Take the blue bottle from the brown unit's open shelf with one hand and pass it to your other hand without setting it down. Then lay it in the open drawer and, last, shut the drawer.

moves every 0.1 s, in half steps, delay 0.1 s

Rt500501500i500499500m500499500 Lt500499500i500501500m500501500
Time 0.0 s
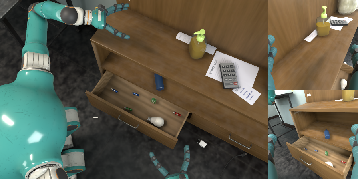C566 R526783306480507598597514519126t500425646i512574647m488574647e468803234 L482743436595530507505509400126t500575645i512426647m488426647e375766470

R498504510496500497500t500509500i500491500m500491500 L496504497500504502500t500491500i500509500m500509500
R498510524488502496500t500512500i500488500m500488500 L493510493499510506500t500488500i500512500m500512500
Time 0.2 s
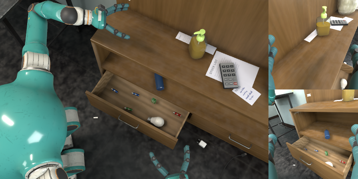C566 R526783306480507598597514519126t500425646i512573647m488573647e468803234 L482743436595530507505509400126t500575645i512426647m488426647e376766470

R497516544479504493500t500511500i500489500m500489500 L488516488496518512500t500489500i500511500m500511500
R499524561471506490500t500508499i500490499m500490499 L483520481496526516500t500491500i500511500m500511500
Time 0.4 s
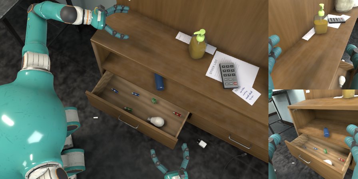C566 R525784310481513597598513517112t500435646i512564647m488564647e468803234 L481745435594533502499508400113t500566646i512436647m488436647e375767469

R497530570468506487500t500507500i500489500m500489500 L479524477495530517500t500493500i500511500m500511500
R496532576468506487500t500506500i500489500m500489500 L478528474495532517500t500494500i500511500m500511500
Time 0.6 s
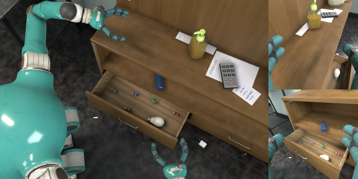C566 R525787315483522596598511515105t500438646i512560647m488560647e470802235 L479746433593537494491506401106t500562646i512440647m488440647e373768469

R496534582466506485500t500506500i500495500m500495500 L478530472497532518500t500494500i500509500m500509500
R495536586466504485500t500507500i500496500m500496500 L480532473497532518500t500494500i500504500m500504500
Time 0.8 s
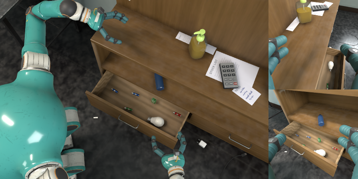C566 R525791326487537592599507511092t500443646i512552647m488552647e472800236 L476750429588544480476503403092t500557646i512448647m488448647e372769468

R494538590466504485500t500499500 L479534468497534518500t500493500i500503500m500503500
R496542594468504485500t500509501i500489500m500489500 L479536468498534516500t500500501i500503500m500503500
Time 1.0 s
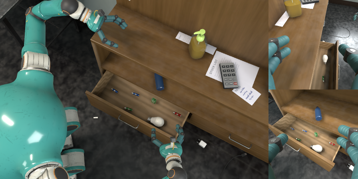C566 R524796335491549586600502509087t500447646i512550647m488550647e476798239 L474754426581550469465500406086t500554646i512451647m488451647e371770468

R493544596470504485500t500503500i500499500m500499500 L479538466498534514500t500490500i500512499m500512499
R493544598472504486500t500504500i500497500m500498500 L481542465498536512500t500497500i500501500m500501500
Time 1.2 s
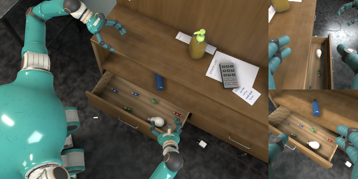C566 R523801345495560580600497508080t500448646i512546647m488546647e480796245 L471758422574554459453497412083t500552646i512452647m488452647e371771468

R493546596476502486500t500500499i500504500m500504500 L481544463500536510500t500490499i500506500m500506500
R496548594480500487500 L482546461502536510500t500502499i500495500m500495500
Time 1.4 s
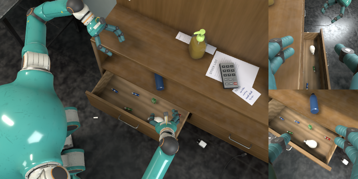C566 R523806356499568574599493508079t500450646i512546647m488546647e484795253 L469763418565556449441494419073t500547646i512457647m488457647e372772468

R494548594484500485500 L484552459505536509500i500496500m500496500
R493548596488500486500 L486556459507536507500
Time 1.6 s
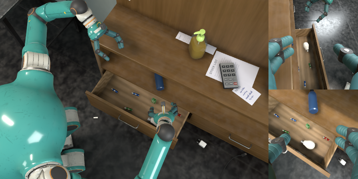C566 R522811366503573569599489509081t500450646i512548647m488548647e487795262 L467768413556559441431493428073t500546646i512456647m488456647e373772468

R494550594492498489500 L488562462510534503500
R494550592496498489500 L492566462512534502500e515486506
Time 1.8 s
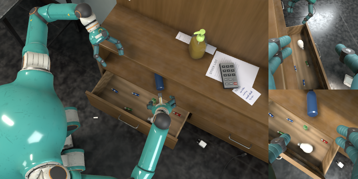C566 R522815374505575566598485509081t500450645i512548647m488548647e488796271 L465773410548561437424493435078t500548645i512453647m488453647e375772468

R495548586502498488500 L497570465516532498500
R495542574503498490500 L502574472521530497500
